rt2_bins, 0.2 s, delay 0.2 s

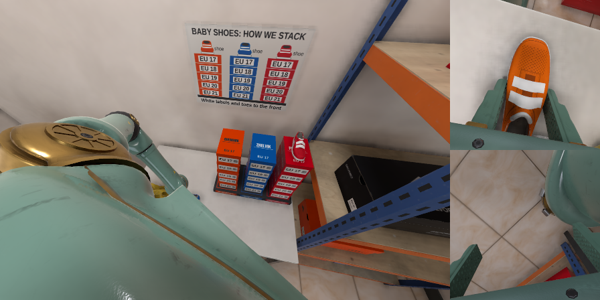R 26 -310 561, 0 1 -100, 1 100 1, 110. L 126 351 746, -21 -14 -97, -54 84 -1, 43. Base. Head 41 50. Camera 86 50 1507, 48 42 -77, 65 -76 0

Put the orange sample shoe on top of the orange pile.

0 128 128 128 128 128 128 0 128 128 136 128 128 128 170 128 128 128 128 128
